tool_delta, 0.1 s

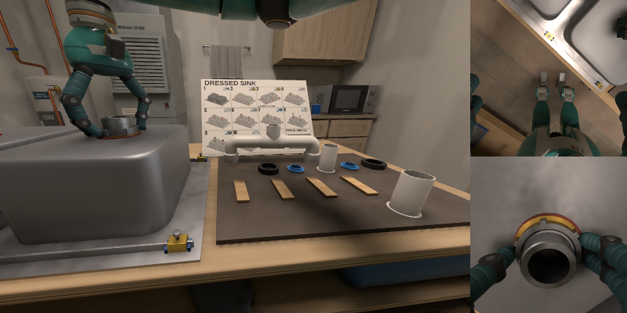R -223 48 306, -1 100 -1, -59 -2 -80, 63, tips 0 -41 145, 12 37 147, -12 41 147. L -309 -153 107, 0 100 0, 70 0 72, 126, tips 0 75 145, 12 -74 147, -12 -74 147. Base. Head -46 20. Camera 196, 0 34 94, 100 0 0

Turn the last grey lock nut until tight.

R500500500500500500510t500495500i500508500m500503500 L500500500 B500500500
